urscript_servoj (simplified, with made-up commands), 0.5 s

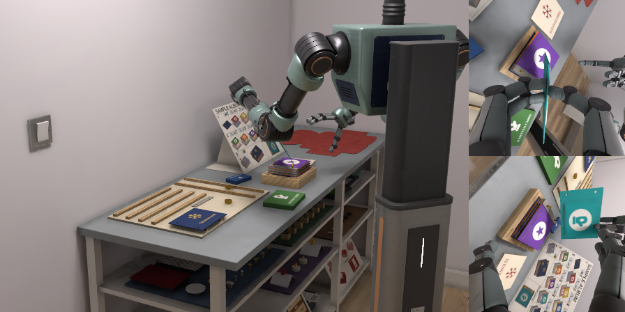R joints 31 0 70 50 -93 -88, 593 -54 184, 6 77 -63, -12 63 76, 126, tips 0 -85 139, 12 84 141, -12 84 141. L joints 33 7 78 45 -100 90, 607 141 212, 13 -61 -78, -19 -79 59, 0, tips 0 10 128, 12 -7 130, -12 -8 130. Torso joints 816. Base. Camera -1505 1021 741, 91 -31 -26, -32 -95 0
right: servoj([0.5348, -0.0057, 1.2243, 0.8803, -1.6250, -1.5423])
right: rq_move(0)
right: set_thumb([0.000, -0.085, 0.139])
right: set_index([0.012, 0.084, 0.141])
right: set_middle([-0.012, 0.084, 0.141])
left: servoj([0.5730, 0.1136, 1.3538, 0.7786, -1.7389, 1.5764])
left: rq_move(255)
left: set_thumb([0.000, 0.010, 0.128])
left: set_index([0.012, -0.007, 0.130])
left: set_middle([-0.012, -0.008, 0.130])
set_torso([0.816])
set_base([0.000, 0.000, 0.0000])

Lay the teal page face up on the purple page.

right: servoj([0.5613, 0.0022, 1.1617, 0.9523, -1.6438, -1.6602])
left: servoj([0.5980, -0.0828, 1.2105, 0.7283, -1.5173, 1.6918])
left: set_thumb([0.000, 0.005, 0.125])
left: set_index([0.012, -0.004, 0.128])
left: set_middle([-0.012, -0.004, 0.128])
set_base([0.000, 0.000, -0.0002])
